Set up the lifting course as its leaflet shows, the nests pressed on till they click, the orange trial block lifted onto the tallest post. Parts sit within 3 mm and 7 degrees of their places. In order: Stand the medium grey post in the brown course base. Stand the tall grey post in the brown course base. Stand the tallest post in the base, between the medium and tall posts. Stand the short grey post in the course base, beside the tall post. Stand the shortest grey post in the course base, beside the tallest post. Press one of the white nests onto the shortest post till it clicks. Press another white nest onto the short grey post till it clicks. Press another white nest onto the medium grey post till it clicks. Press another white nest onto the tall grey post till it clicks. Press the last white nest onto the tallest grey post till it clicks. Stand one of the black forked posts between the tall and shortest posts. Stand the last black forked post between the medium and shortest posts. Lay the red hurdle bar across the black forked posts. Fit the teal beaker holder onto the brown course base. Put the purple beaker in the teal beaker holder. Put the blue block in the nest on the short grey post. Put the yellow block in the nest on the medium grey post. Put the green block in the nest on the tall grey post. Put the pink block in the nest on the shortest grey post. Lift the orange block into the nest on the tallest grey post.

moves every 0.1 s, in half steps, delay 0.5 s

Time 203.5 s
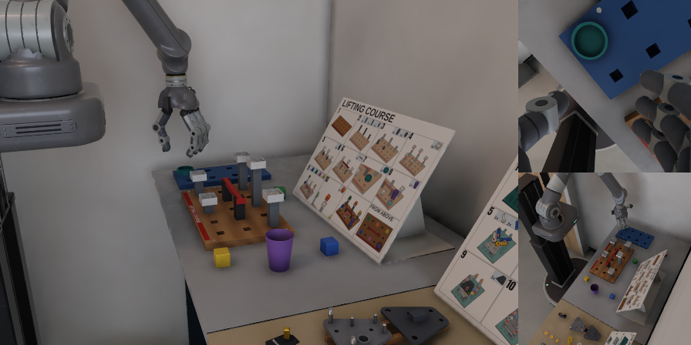C519 R439590582501600499595498468071t500449676i530544678m500544678r470544678e389443542

Re502498500
hold
R500500498
R500510498
R500524500
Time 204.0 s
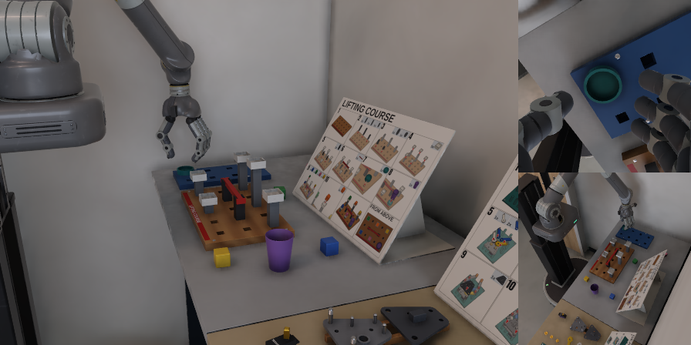C519 R439598594502600499598498480066t500454676i530543678m500543678r470543678e390455550

R502534500
R502540500
R500536498
R500526498
R500514500
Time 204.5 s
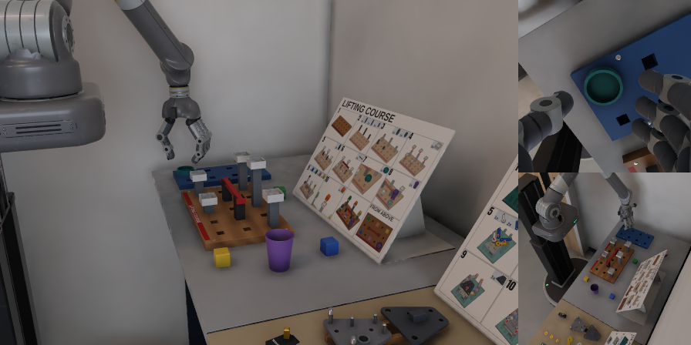C519 R439600594502600500598498480066t500454676i530543678m500543678r470543678e390455551

hold
hold
R500500500t500502500i500499500m500499500r500498500
R500502500t500510500i500490500m500490500r500490500
Rt500504500i500498500m500498500r500498500
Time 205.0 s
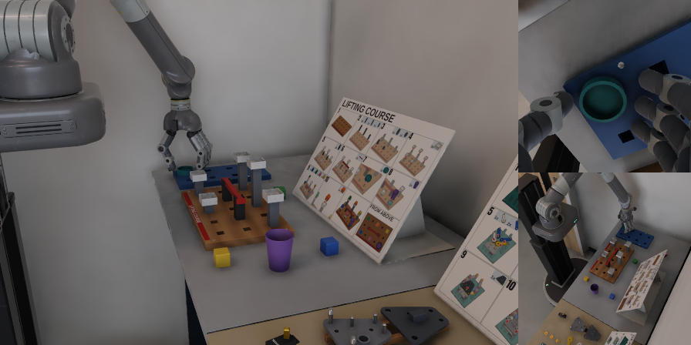C519 R439609594502600499598498480066t500454676i530543678m500543678r470543678e393461554

Rt500514497i500493499m500493499r500493499
Rt500500499i500495500m500496500r500495500
Rt500499500i500496500
Rt500501500i500501500m500501500r500501500
R502500500t500514498i500496499m500496499r500496499
Rt500526494i500490498m500490498r500490498
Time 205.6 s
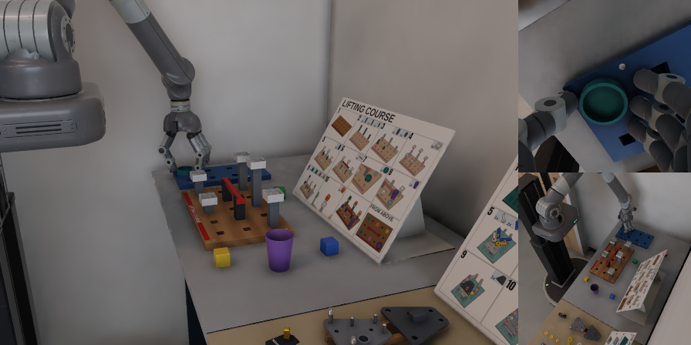C519 R439610595502600500598498480056t500459676i530539678m500538678r470538678e393462555

Rt500532490i500485497m500486497r500485496
R506498499t500527491i500491498m500487497r500491497
R508484499t500520494i500499500m500489498r500499500
R510466499t500513496i500505501m500492499r500506502
R509454489t500508499i500502501m500488498r500503502
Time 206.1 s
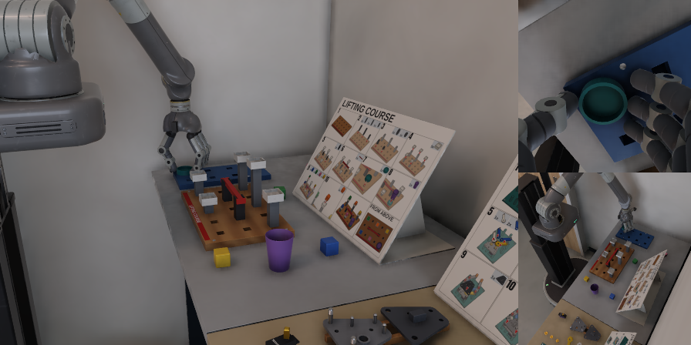C519 R438610595502600500598498480050t500461676i530533677m500534677r470533677e393462555

R511448475t500504500i500502501m500489498r500503501
R515450451t500501501i500502501m500490499r500502501
R524452428t500500501i500503501m500491499r500503501
R530458413i500503501m500493499r500503501e519444458
R530464405t500501500i500503501r500503501e523450456
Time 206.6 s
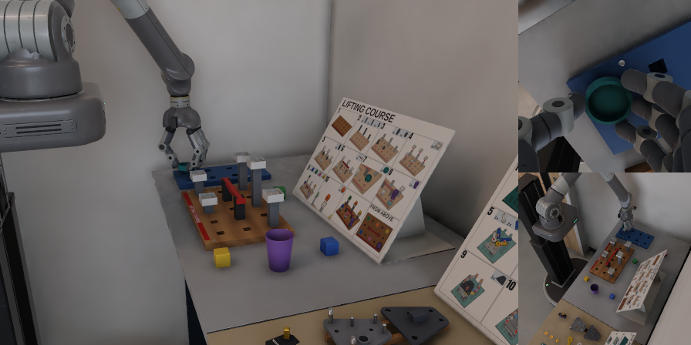C519 R439605594502600500598498480046t500469674i530526676m500539678r470525676e392459553

R533472403t500501499e529454457
R533476403m500495499e533458457
R533480403t500501499i500501500r500501500e537462458
R533484403t500501500i500501500e539466458
R533486401t500503500e539470458
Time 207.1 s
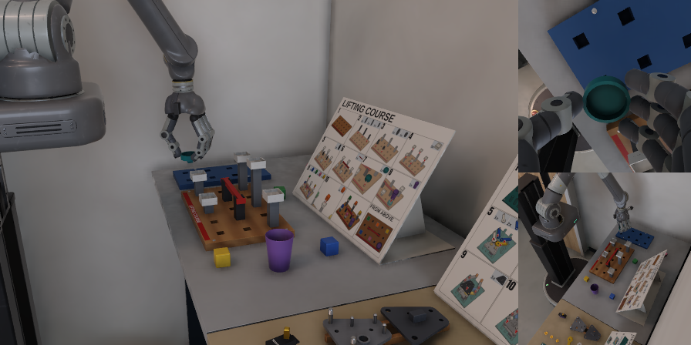C519 R445592577502600500598498480048t500465676i530529677m500537679r470529677e395445543

R533488401t500505499i500499500m500495499r500499500e541474458
R533492401t500506499m500494499e545478459
R533496401e549484459
R535500401t500504499e551488459
R535504401t500503500m500495499e555492460
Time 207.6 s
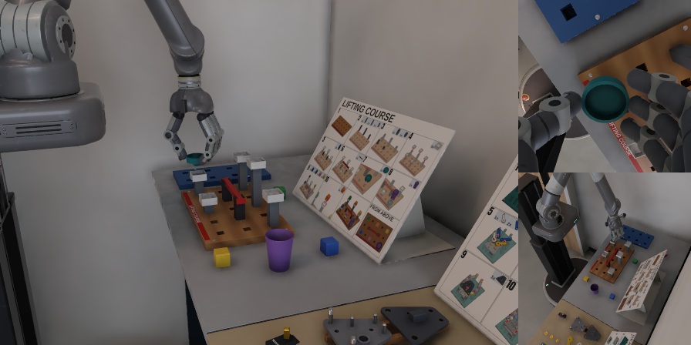C519 R454586550502600500598498480049t500464676i530531678m500536678r470530678e405433531

R533510401t500502500i500501500r500501500e559496458
R533516401t500501500e565502459
R532524405m500496499e568512467
R530534409i500501500r500501500e571522476
R527548418e583536481
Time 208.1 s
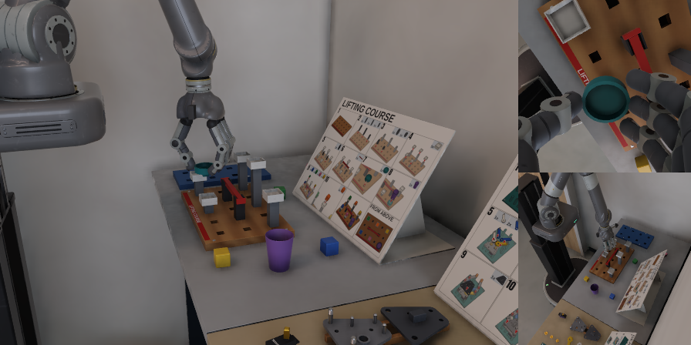C519 R463585522502600500598498480048t500465676i530530678m500536678r470529678e419426518

R521558432e589544477
R515558455t500503499e582540469
R506546481i500499500r500499500e563532461
R503524494t500504499e533516471
Rm500495499e509504489
